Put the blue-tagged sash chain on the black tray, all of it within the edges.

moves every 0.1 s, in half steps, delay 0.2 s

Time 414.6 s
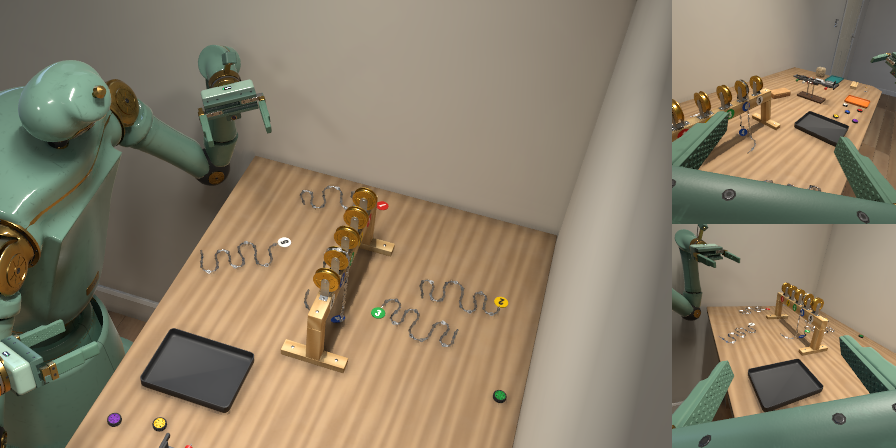C544 R414778467574513566565462434110e362838454 L468772593527517405404515475110e445834642

hold
B500496500
B499487500
R498500496 L498498496 B498475500
B497464500
B496456500
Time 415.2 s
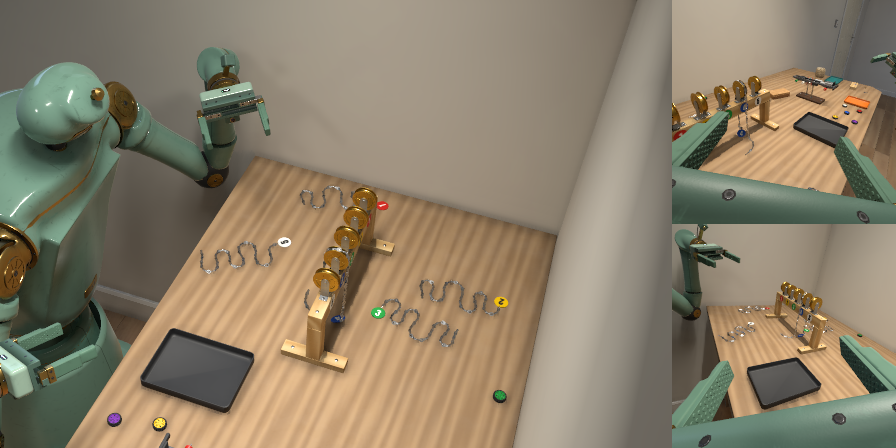C544 R413778462574513566565462434110e361838448 L466772588527517405404515475110e443834637

B496451500
B496450500
B496453501
B497460501
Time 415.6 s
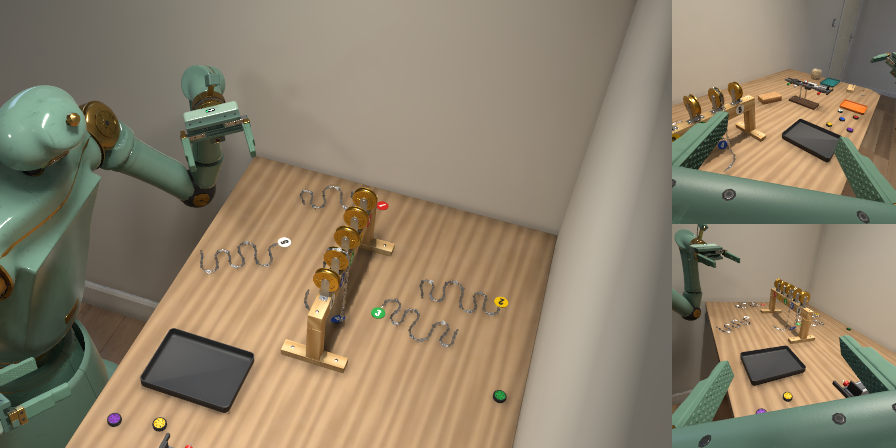C544 R406778442574513566565462434110e354838429 L460772567527517405404515475110e437834617

B497470500
B498482500
hold
hold
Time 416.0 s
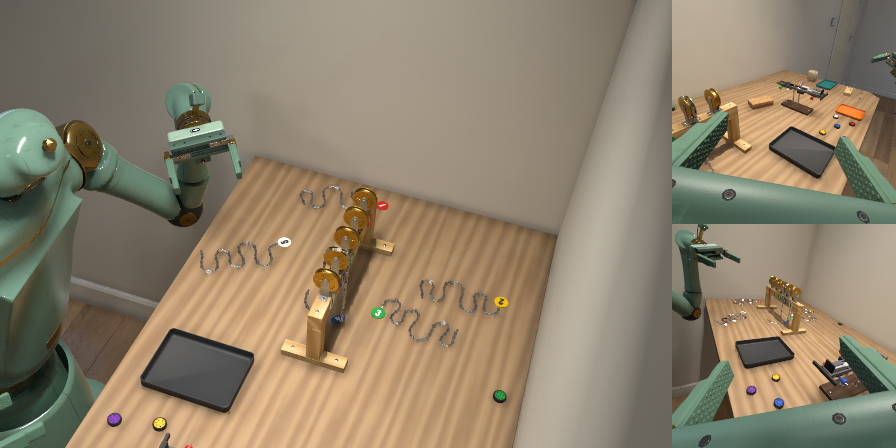C544 R402778428574512566565463434110e350838416 L455771554527517405404515475110e432834605

hold
hold
hold
hold
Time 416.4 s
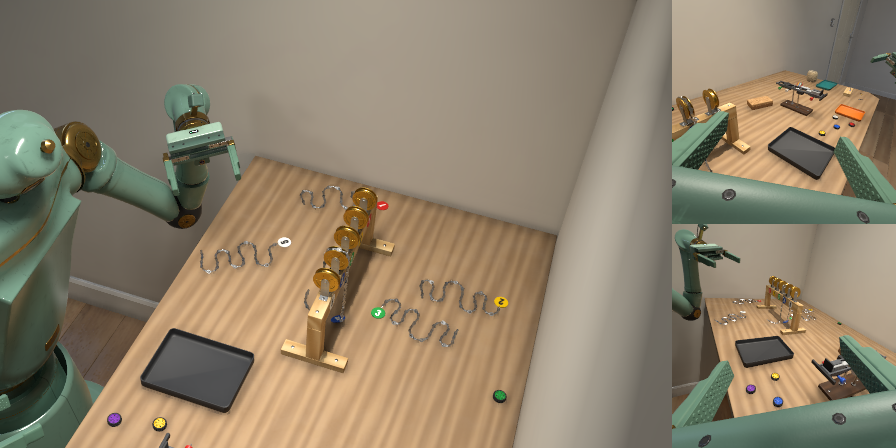C544 R402778429574513566565462434110e350838416 L455771555527517405404515475110e432834604

hold
hold
hold
R498490501e469488498 L496490502e481490538
R496474502499500498500e435464494 L494472500499500498500e456466583
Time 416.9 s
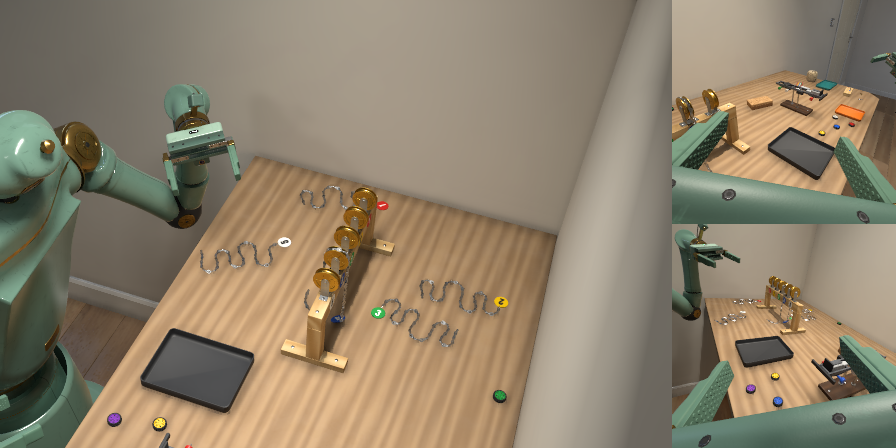C544 R402778429574513566565462434110e350838416 L455772555527517405404515475110e432834604

R493456503e426444494 L492456501e444442601
R494448502e433434491 L494450502e447426596
R500452500e446436490 L500452500e453422580
R502458499e454440493 L502458499e455424569
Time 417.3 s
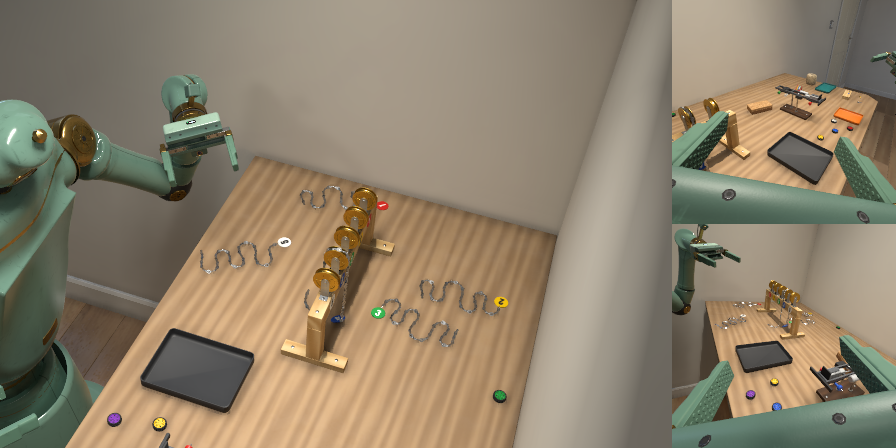C544 R401769429574512566565462434110e336827414 L454763555528517405405516475110e423822624

R502468499e459446500 L502470499e451430559
R502484499501500502500e463460505 L503486501499502503500e453444550
R502496499e477480503 L503498501e472468531
Re492496501
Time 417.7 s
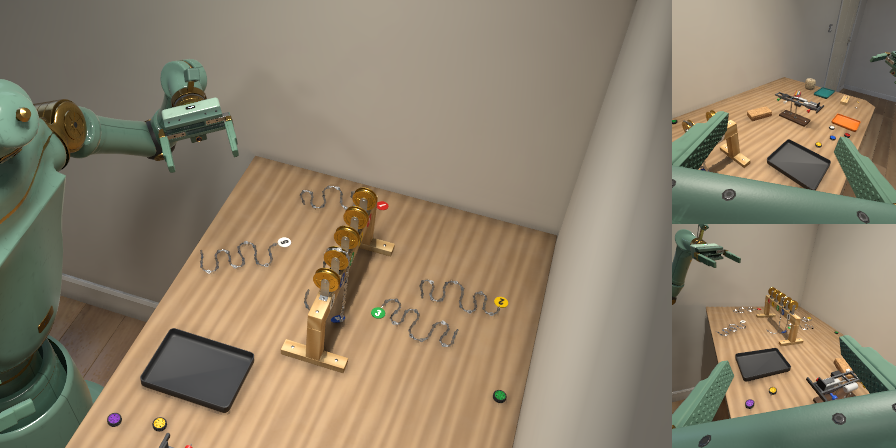C544 R401763429574513566565462434110e327815413 L455756555527517405404515475110e413806638

hold
R500498500
L498498501500498500495
L506504498503496501500
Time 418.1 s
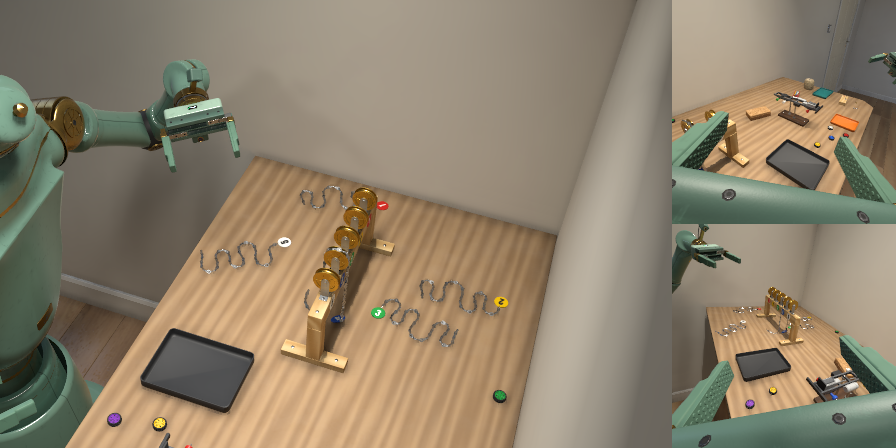C544 R402763429574513566565463434110e326815413 L455757555527517405404515476110e412805639

L514512496503492503490
L527524491505486507500
L538538487509478511489
L546548485511474515500
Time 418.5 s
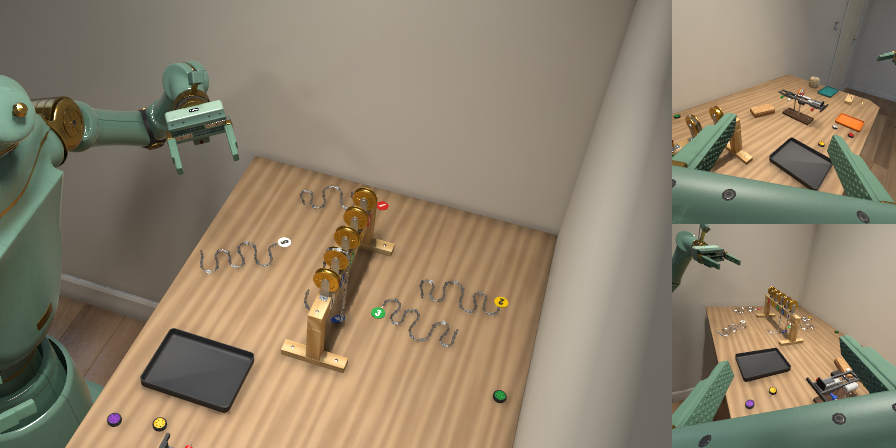C544 R402763429574513566565463434110e326815413 L459760554532520407405513470095e412805640

L552552485511472515490
L556554483512470514500
L558556483512470514492
L558558483511470515500e531500476
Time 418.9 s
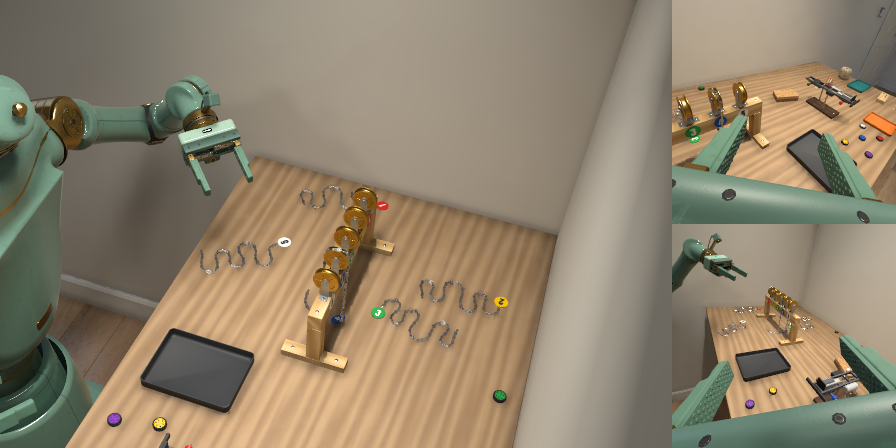C544 R402763429574513566565463434110e326815413 L470771550547532418413506452074e414801640

L560562482511470515493e536506468
L563564480513470516500e540506462
L565564480513470516495
L563564478511472515500
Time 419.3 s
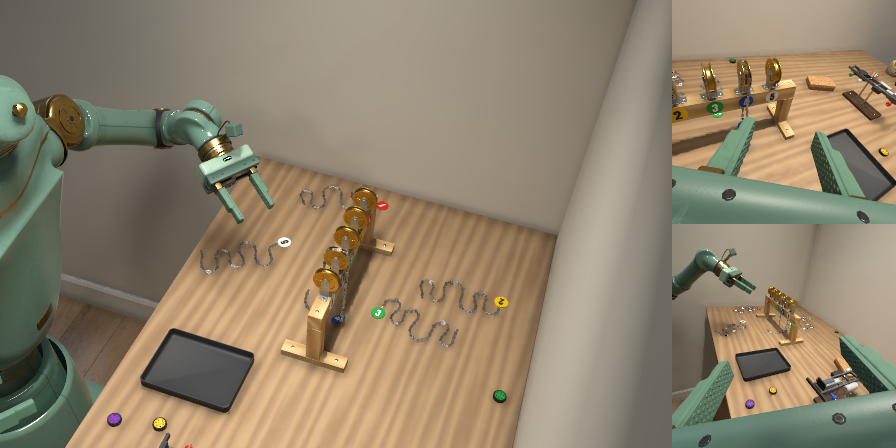C544 R402763429574513566565463434110e326815413 L484785546559545433425501434059e422802634

L561564479510474513497
L560562477510474513500e540492460
L557560476510476513500e547454483
L545548483508482510500e542440496
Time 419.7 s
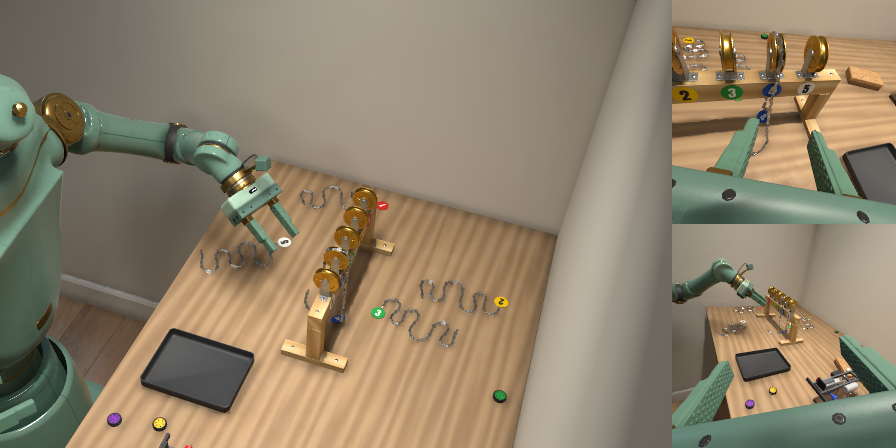C544 R402763429574513566565463434110e326815413 L497799540565557449439499421051e430803624

L534534493507486506500e532452498
L518520497504492505500e518472497
L508508499501496502500e508488499
hold
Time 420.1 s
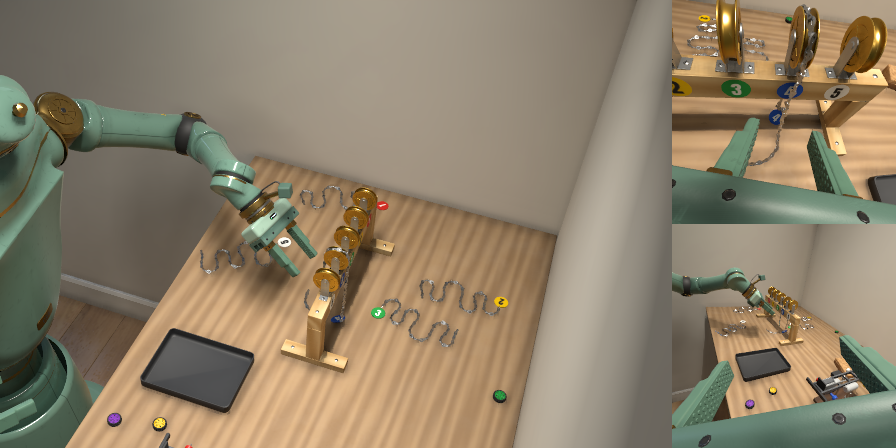C544 R402763429574513566565463434110e326815413 L505808538566563460448500415051e437793622

L498498501
hold
hold
hold
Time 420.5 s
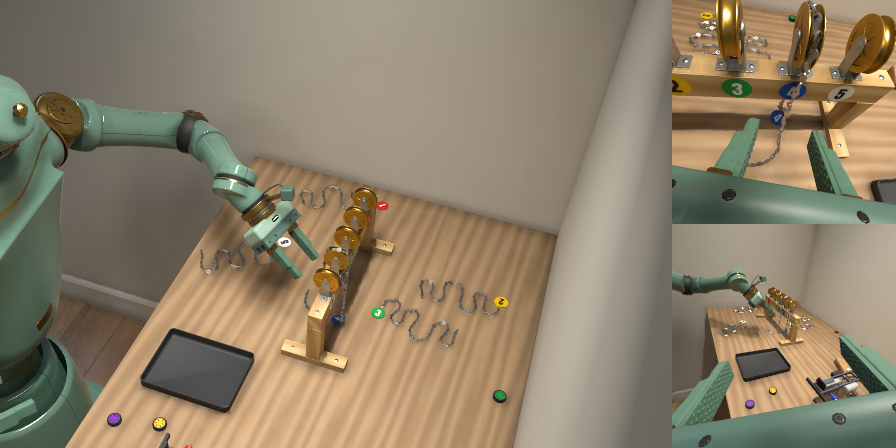C544 R402763429574513566565463434110e326815413 L505808538567563460448500414051e438793623

L498498501
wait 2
L508506494500500500495
L517516489500500500487
L527526480
L532532478500500500495e510510472
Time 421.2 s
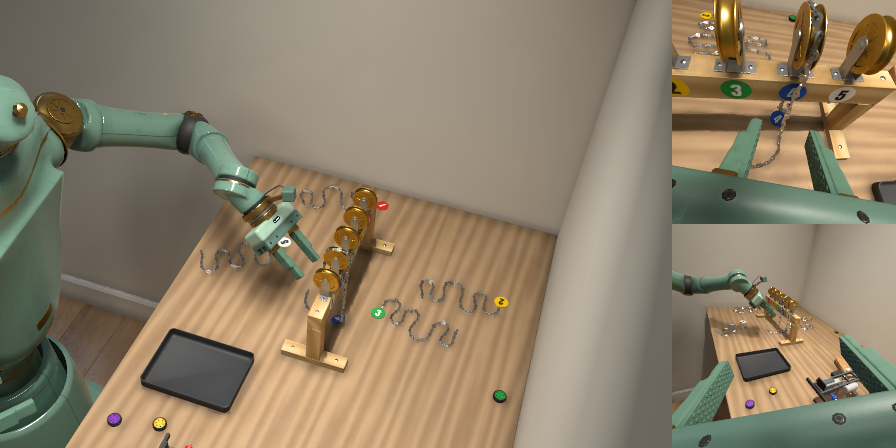C544 R402763429574513566565463434110e326815413 L507810536567563460448500414038e438793621

L533534475e509508470
L530530479500500500497
L525526483
L519520488
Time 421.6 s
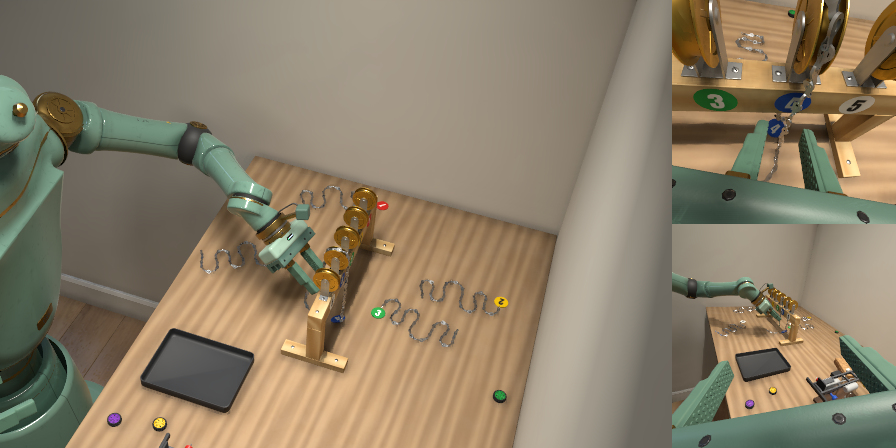C544 R402763429574513566565463434110e326814413 L514817531566563460448500414030e440796614

L510510494
hold
hold
L498498501500500500470
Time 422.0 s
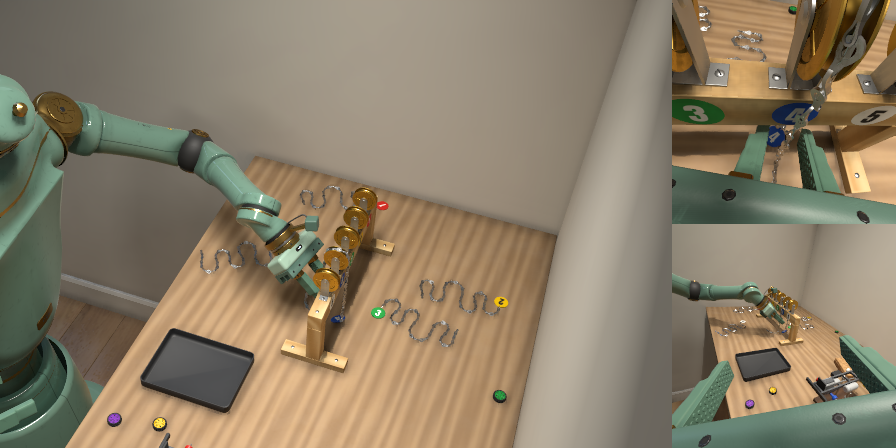C544 R402763429574513566565463434110e326815413 L517820529566563460448500414030e441797611

hold
hold
hold
L496498502
L483494505e498494516
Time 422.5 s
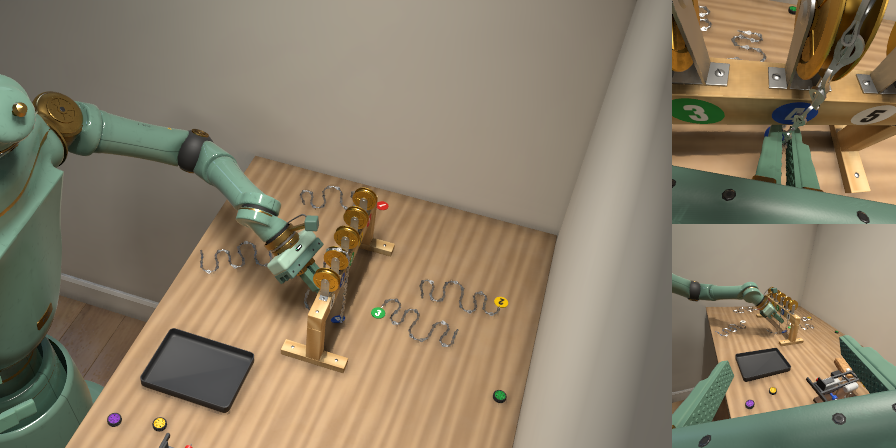C544 R402763429574513566565463434110e326815413 L517820530566563460448500414007e441797611

L465484510e498480531
L448466515e497464545
L437448520e495454550
L443426519e499452539
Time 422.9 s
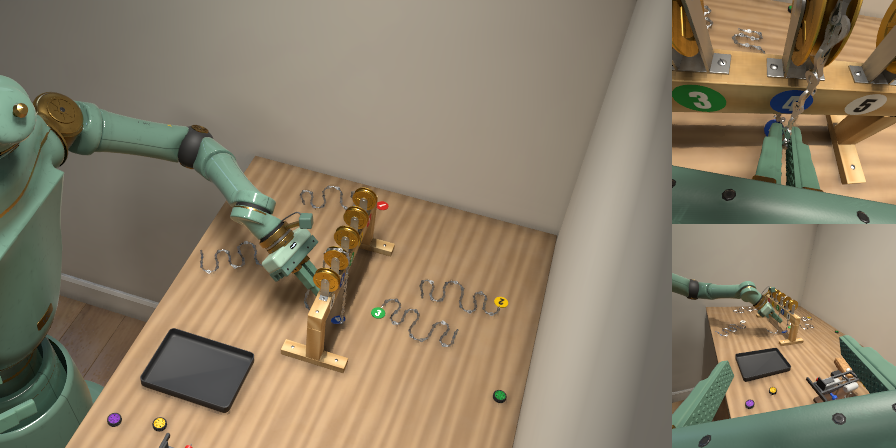C544 R402763429574513566565463434110e326815413 L512817531567563460448500414007e440793618

L458408513e505450524
L477400507498500501500e513450510
L494394502497500499500
L511394495498500496500
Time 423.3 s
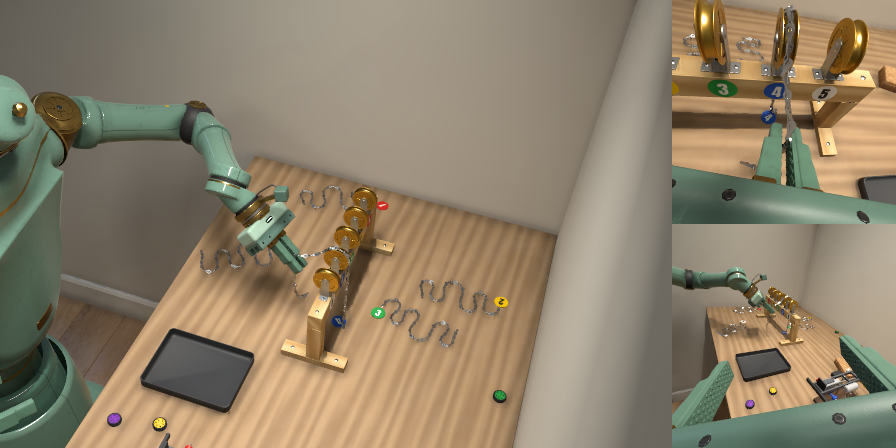C544 R402763429574513566565463434110e326815413 L501800534567563460448500414007e441782623

L527396491498498494500
L544406486497498493500
L559412480494498492500
L569418478494496490500
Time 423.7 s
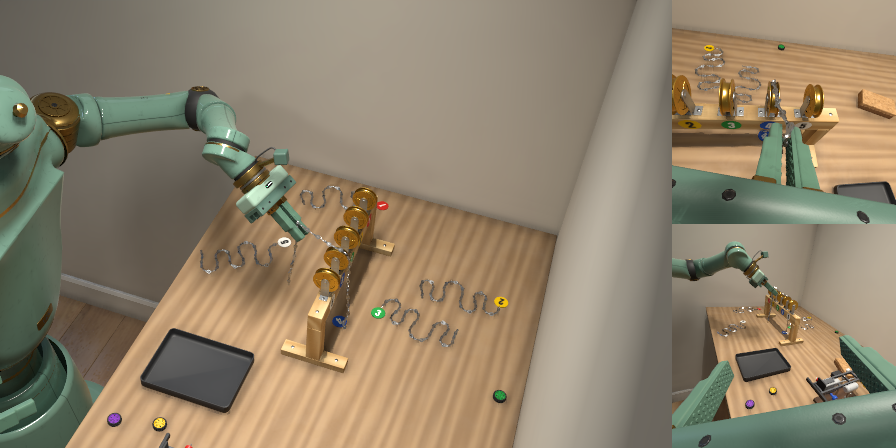C544 R402763429574513566565463434110e326815413 L505778533569560459449500414007e446772618

L569418478493496488500
L559412480493496488500e514448462
L546402485494496485500e510440468
L529394492494496485500
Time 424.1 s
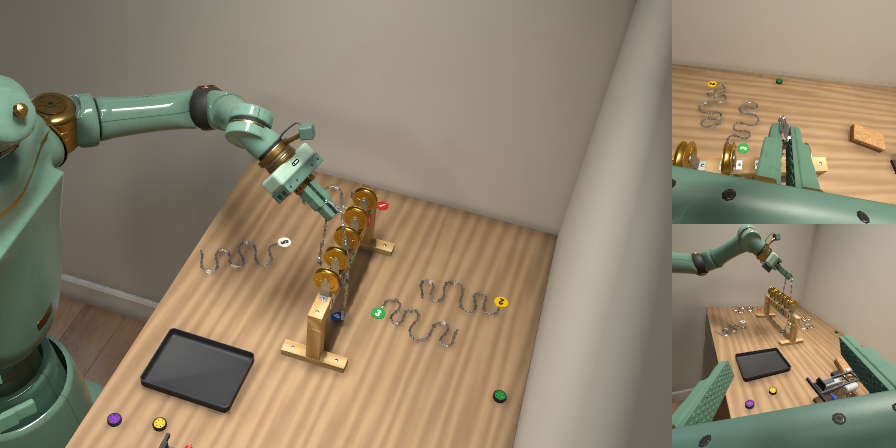C544 R402763429574513566565463434110e326815413 L519760528573554458450499413007e451762608

L518392497493496488500
L508392499494496490500e497434482
L502390499495496489500e491430484
L501390502496496491500
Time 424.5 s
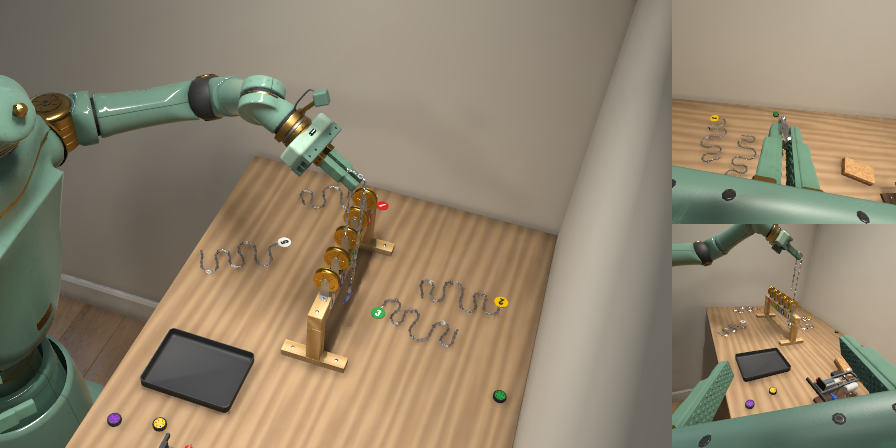C544 R402763429574513566565463434110e326815413 L526737526579545458453500412007e452749602

L499390503496496491500
L499396503496498491500
L496402502496498491500
L496422502495498493500
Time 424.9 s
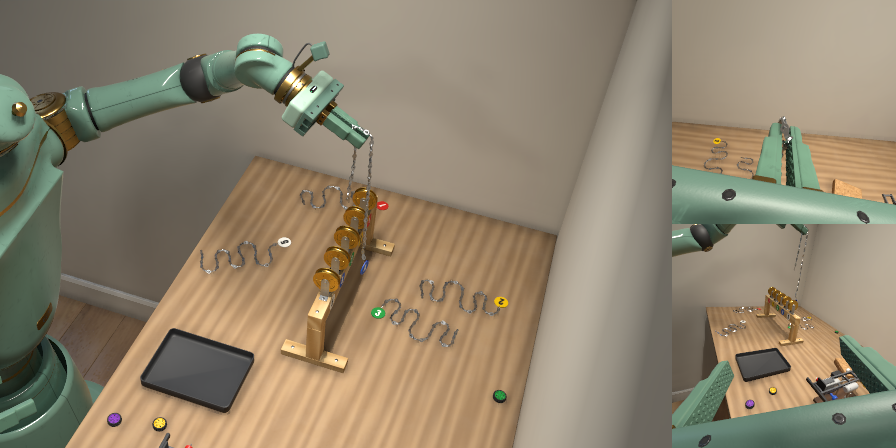C544 R402763429574513566565463434110e326815414 L526713526582539459455500411007e449736596

L496448502
L499474503498498496500
hold
hold
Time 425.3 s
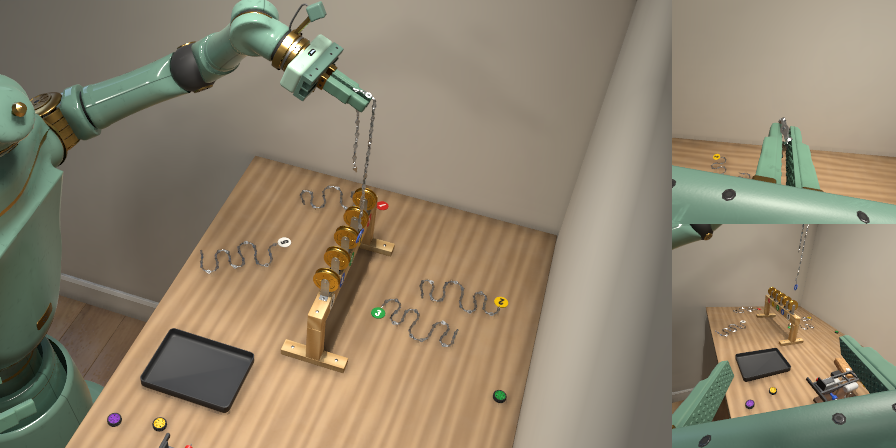C544 R402763429574513566565463434110e326814414 L525699526584535458456500410007e447729592

hold
hold
hold
hold
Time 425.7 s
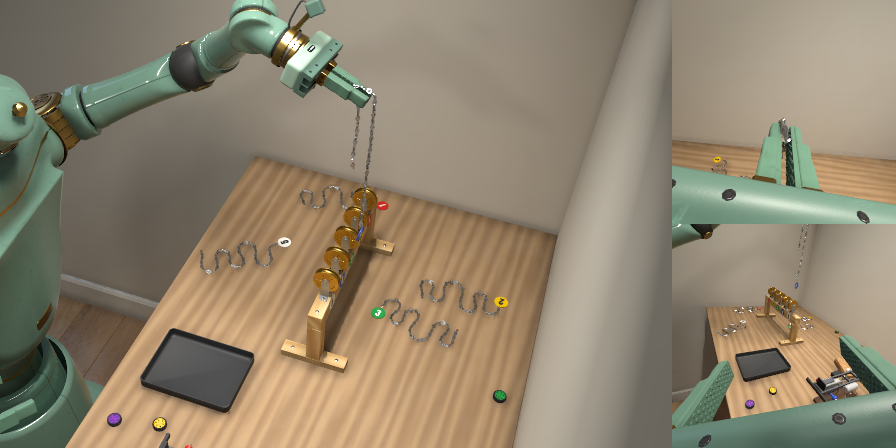C544 R402763429574513566565463434110e326814413 L526699527585534459456500410007e447729592

hold
hold
hold
hold
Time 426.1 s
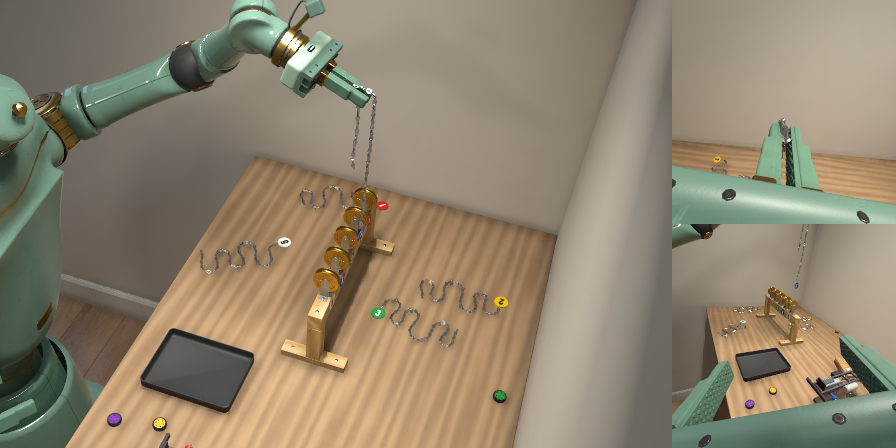C544 R402763429574513566565463434110e326814413 L526699527585534459456500410007e447729592

hold
hold
hold
hold
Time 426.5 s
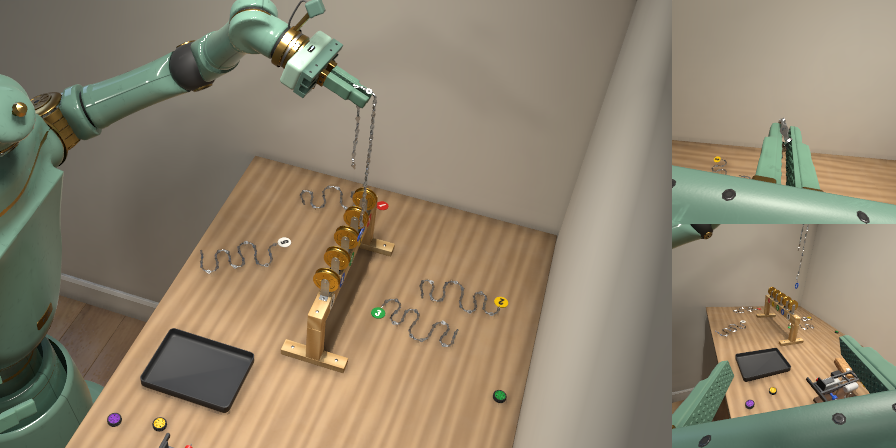C544 R402763429574513566565463434110e326814413 L526699527585534459456500410007e447729592

hold
hold
hold
hold
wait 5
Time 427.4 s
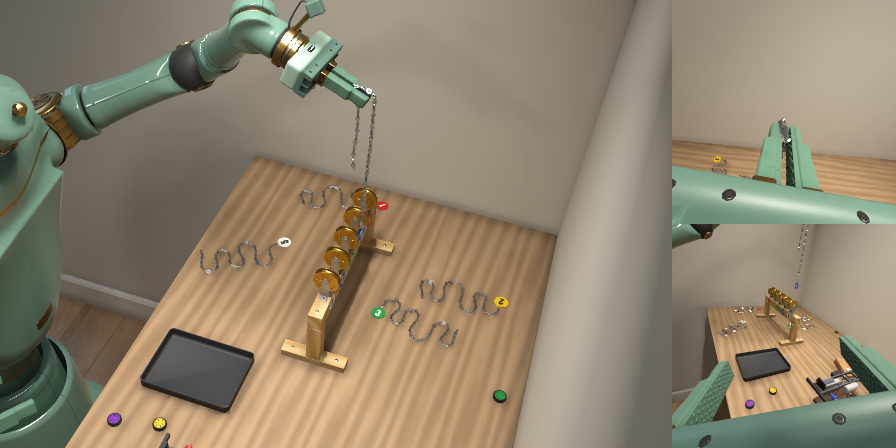C544 R402763429574513566565463434110e326814413 L526699527585534459456500410007e447729592

hold
hold
hold
hold
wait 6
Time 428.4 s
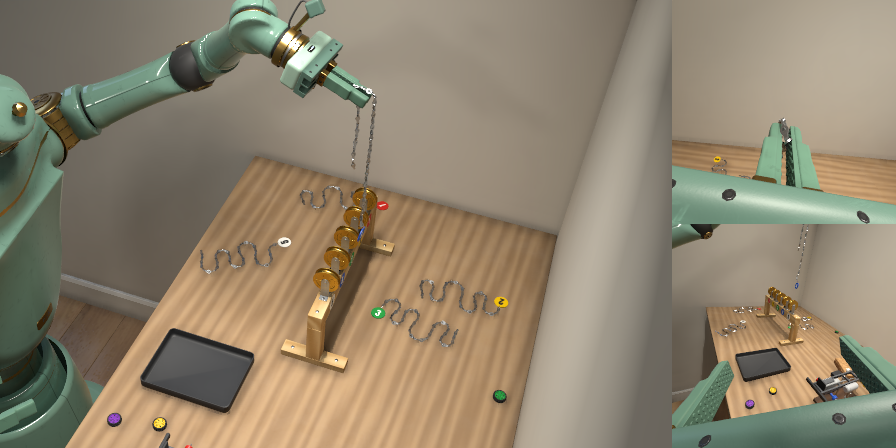C544 R402763429574513566565463434110e326814413 L526699527585534459456500410007e447729592

hold
hold
hold
hold
hold
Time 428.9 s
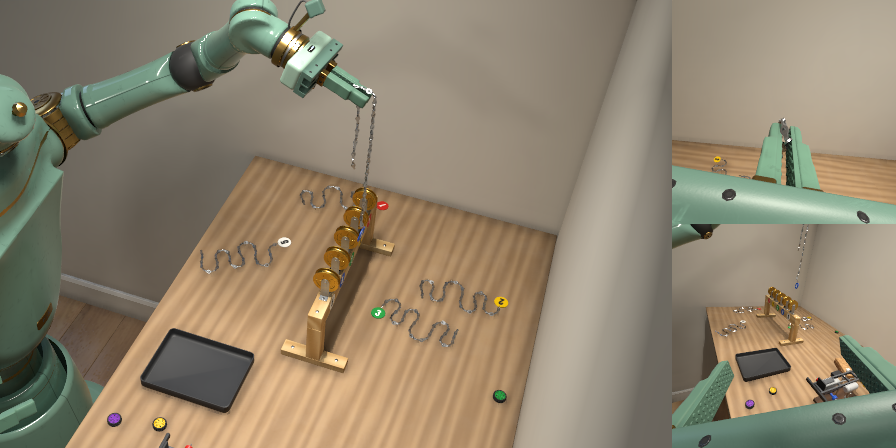C544 R402763429574513566565463434110e326814413 L526699527585534459456500410007e447729592

hold
hold
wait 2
L492500497504504505500
L484500492508508510500
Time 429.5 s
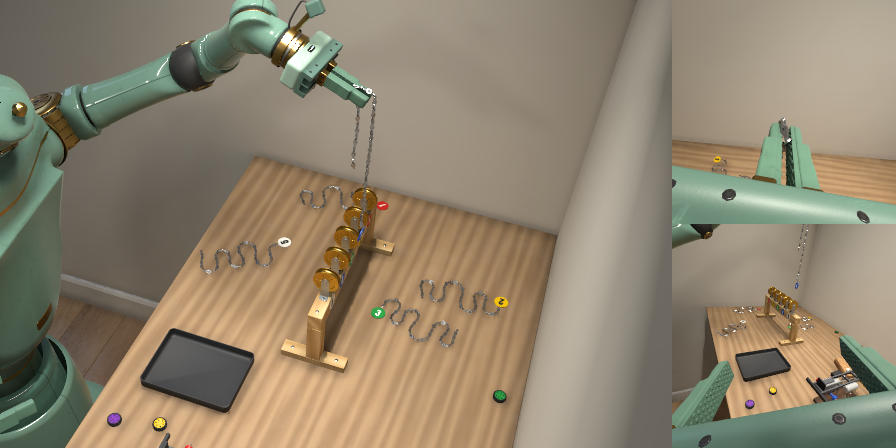C544 R402763429574513566565463434110e326814413 L526699527585534459456500410007e447729592

L473500487508508510500
L465502484508508510500
L459502478509508511500
L450500473507508512500
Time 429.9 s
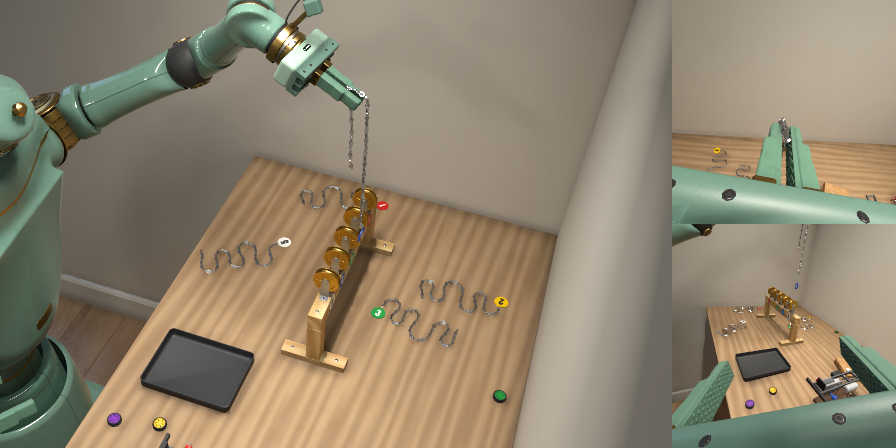C544 R402763429574513566565463434110e326814413 L521699524579542456451502413007e446726591

L442502470507510512500
L434502467508510510500
L427502459508508510500
L419502456509508511500
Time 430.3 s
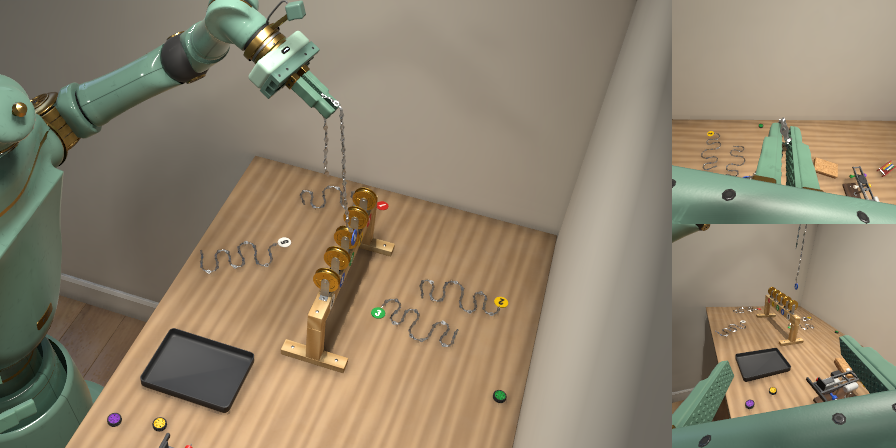C544 R402763429574513566565463434110e326814413 L508700517572551454445503417007e444722589

L416502455509508511500
L416504455507510512500
L418518454507510512500
L419534456507508512500
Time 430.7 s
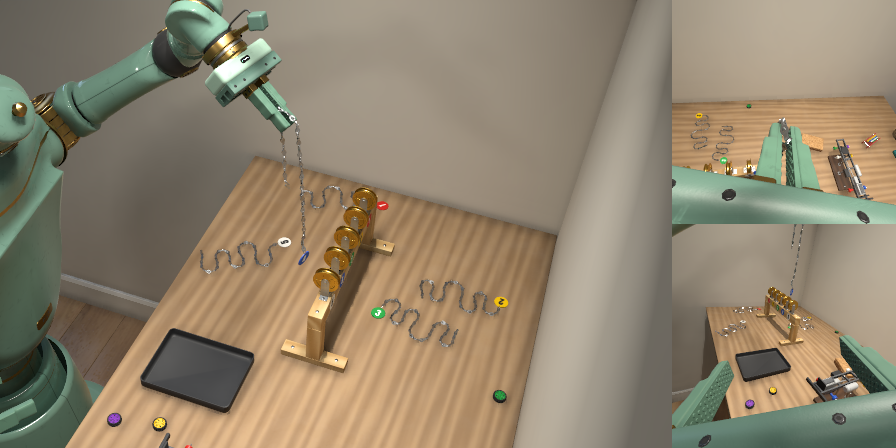C544 R402763429574513566565463434110e326814413 L490701507565560453440503420007e440716585

L424552458508508510500
L431568464508510510500e515522489
L439582469507510512500e521532489
L449590471507510512500e523538493
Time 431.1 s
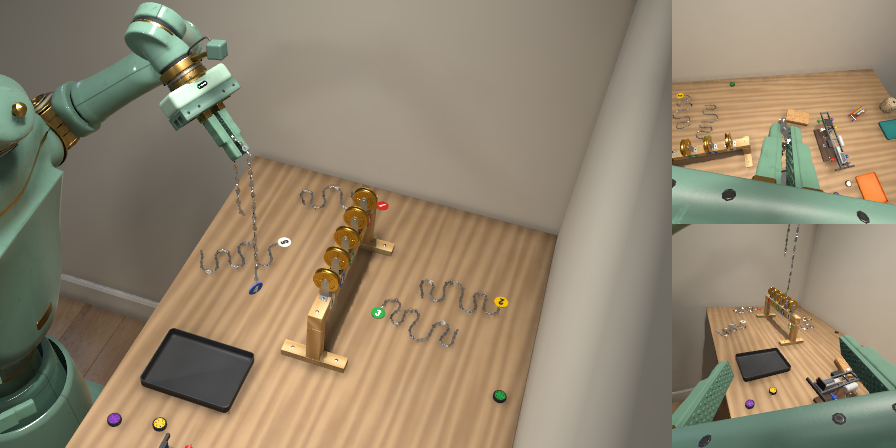C544 R402763429574513566565463434110e326815413 L473712498557567453434503425007e441718583

L458596476509510511500e525542492
L464600482509508511500
L471604488507508512500
L479606491507510512500
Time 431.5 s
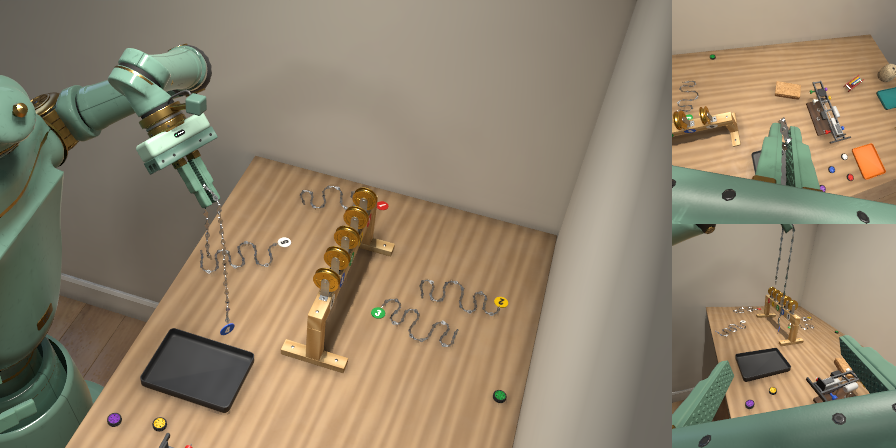C544 R402763429574513566565463434110e326814413 L464732493549574454430502429007e446727581

L488606496509510511500
L494604502509508511500
L492602506508504510500
L487602505508502508500
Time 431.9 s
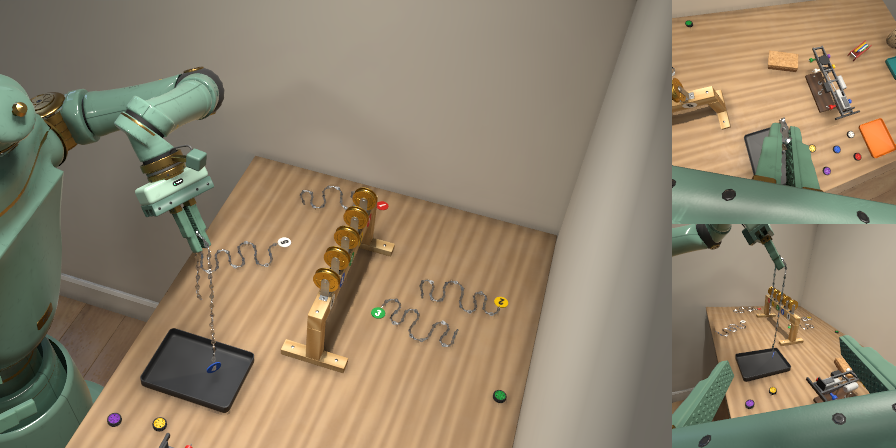C544 R402763429574513566565463434110e326814414 L461756492539581456425500434007e451740582

L485600506508502508500e512560504
L483600507508500508500e510558502
L483598507507500506500e507556501
L483598507507500506500
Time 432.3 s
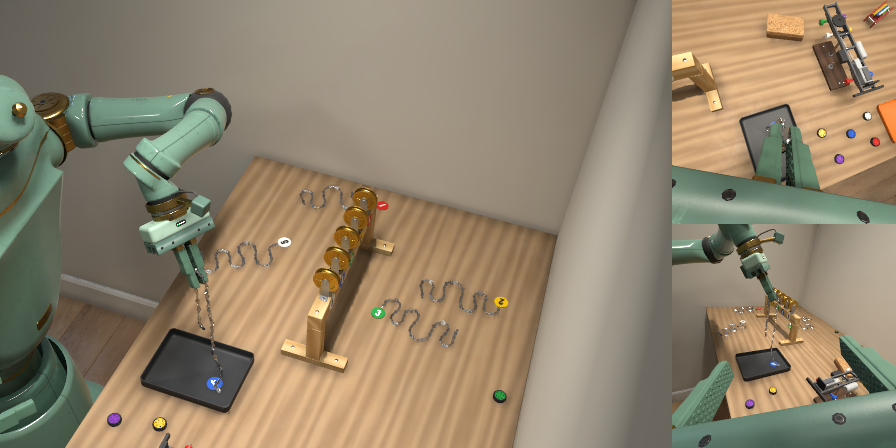C544 R402763429574513566565463434110e326815413 L458779493534585460424499435007e454752583

L483600507507500506500
L483600507507500506500
L483598507508500508500
L483598507509500507500
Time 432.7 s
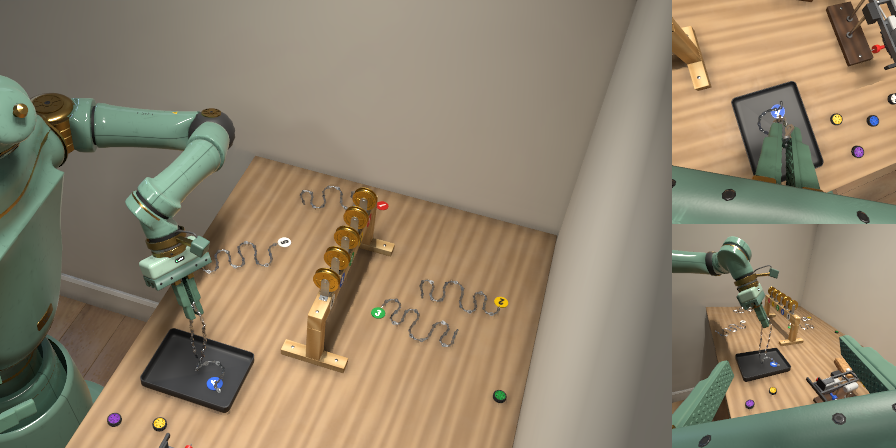C544 R402763429574513566565463434110e326815413 L455801494530589465424500435007e455765584

L483598505509500505500
L483592505507500506500e495536498
L487572505504500505500e496524500
L492548506503500503500
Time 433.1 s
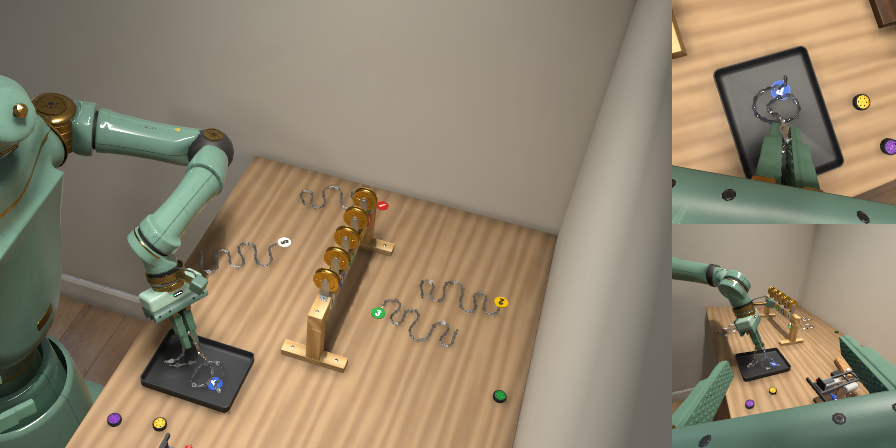C544 R402763429574513566565463434110e326815413 L451823495526592470424500434007e454775583

L495532504
L494524502501500502500
L496512502
hold
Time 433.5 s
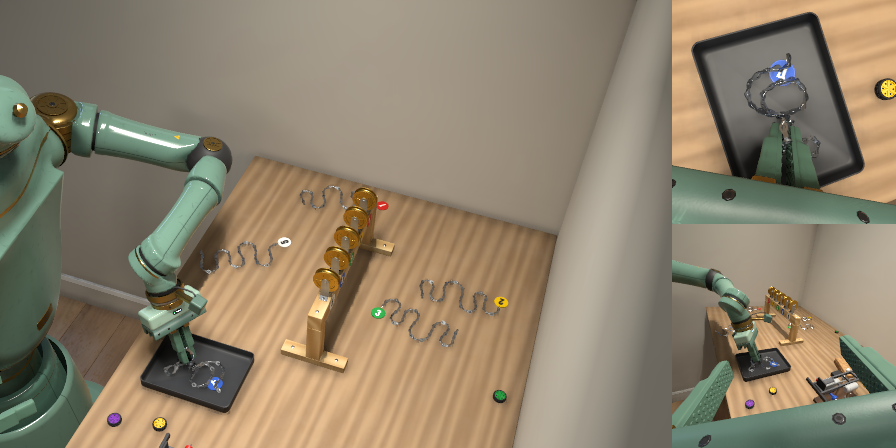C544 R402763429574513566565463434110e326815413 L450831496524593472424500435007e453779583

hold
hold
L500500500500500500529
hold
hold
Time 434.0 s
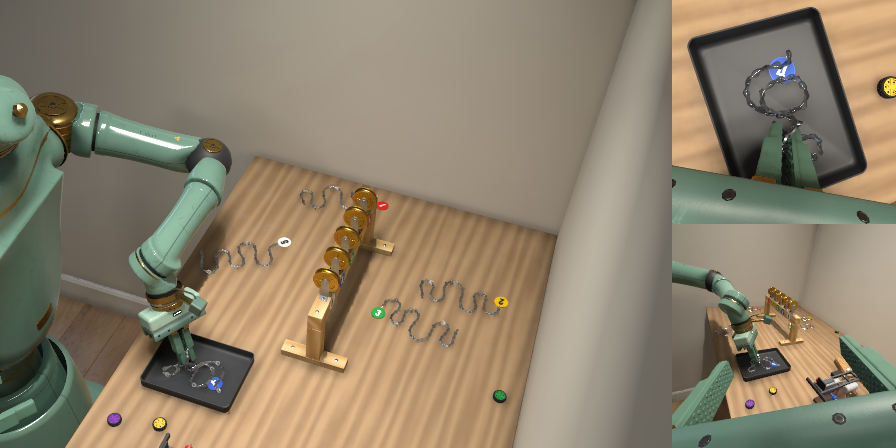C544 R402763429574513566565463434110e326815413 L450831496524593472424500434010e453779583

L498500501
hold
L499490503
L497476503500500500504
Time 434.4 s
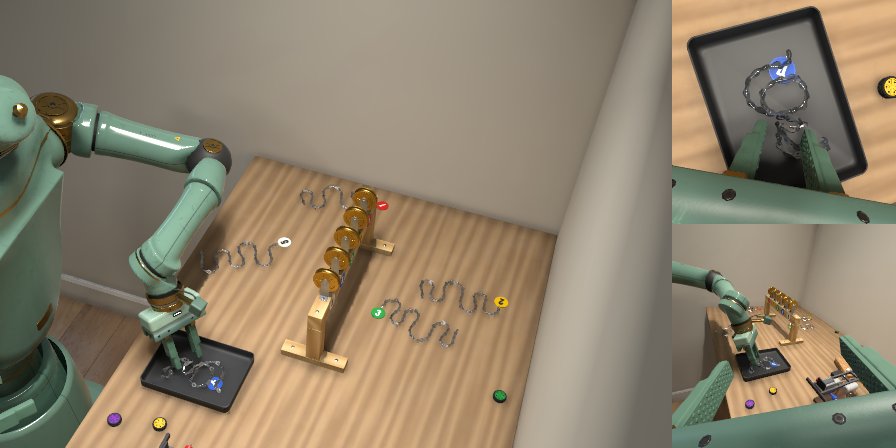C544 R402763429574513566565463434110e326815413 L450832496524593472424500434036e453779583

L495456504
L494440507502500499509
L492428508
L494422507500500500509
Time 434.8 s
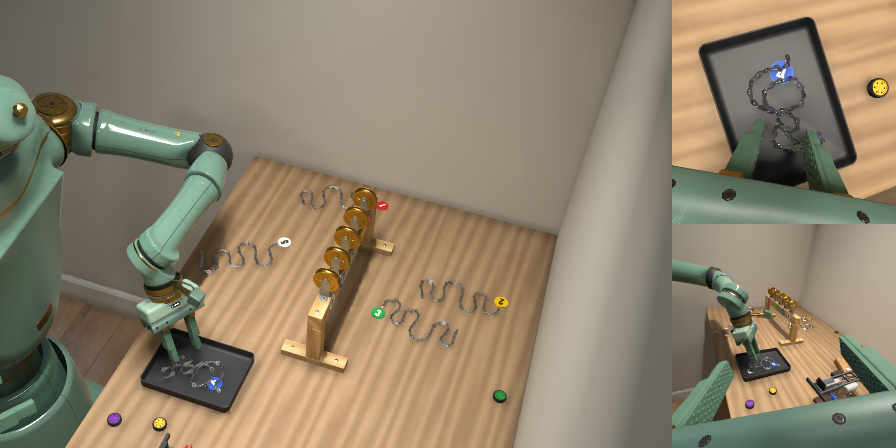C544 R402763429574513566565463434110e326815413 L449823497524593472425500434047e454774583

L494420507
L494426507500500500505
L495440504
L498456501
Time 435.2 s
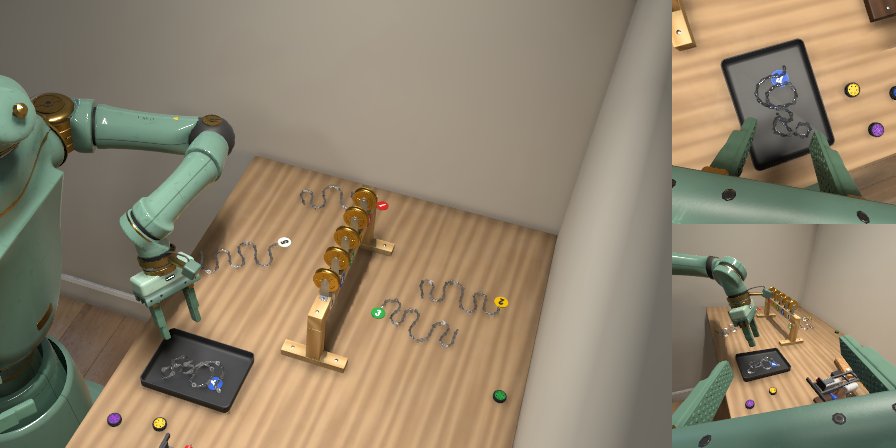C544 R402763429574513566565463434110e326815413 L448808499524593472425500434061e455766584

L498476501
hold
L500498500
hold
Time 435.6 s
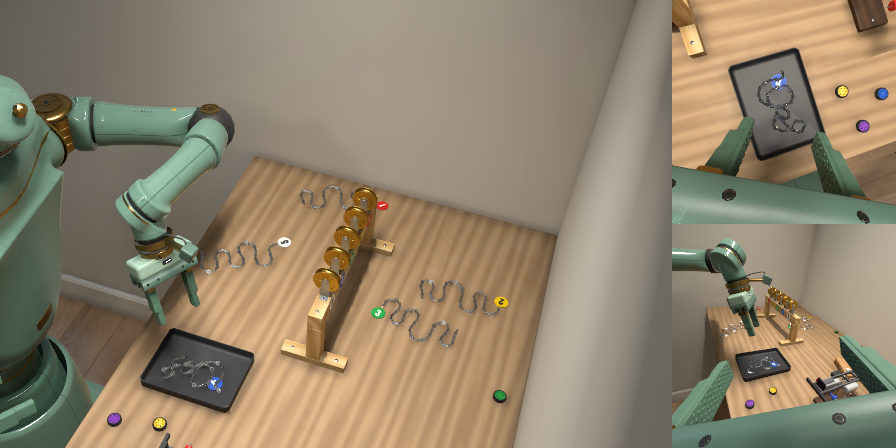C544 R402763429574513566565463434110e326815413 L447800499524593472424500435061e455759584

hold
hold
hold
hold
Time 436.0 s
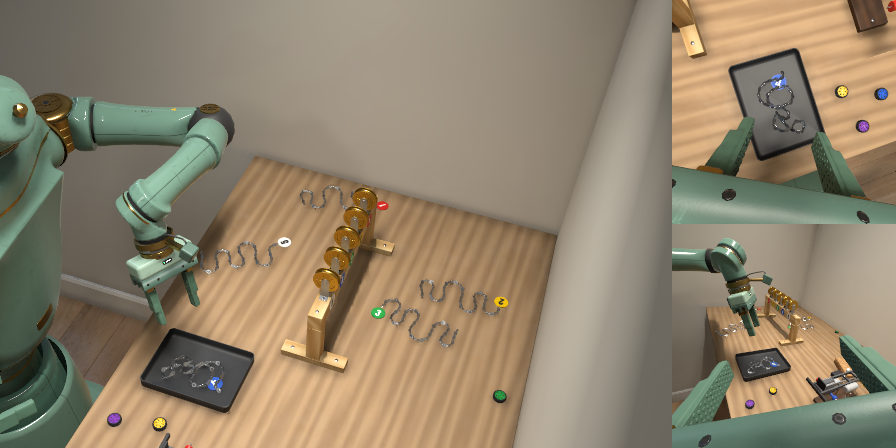C544 R402763429574513566565463434110e326815413 L447800499524593472424500435061e455759583

hold
hold
hold
hold
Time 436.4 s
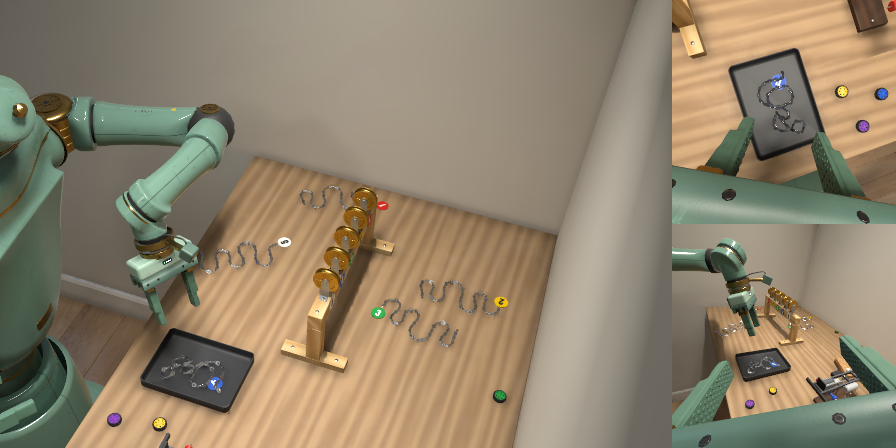C544 R402763429574513566565463434110e326815413 L447800499524593472424500435061e455759583

done
